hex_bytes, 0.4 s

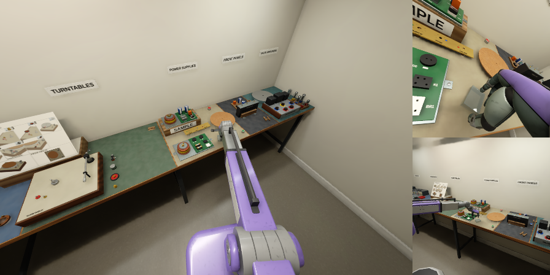R 115 774 768, 0 100 -1, 2 1 100, 33, tips 15 14 124, 16 83 123, 6 42 98, -9 32 79, -18 32 70. Base. Camera 836, 0 72 70, 100 0 0

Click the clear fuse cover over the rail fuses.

80080080080080080000080275F7EF8358847DA812A5B873800800800800800800800800800
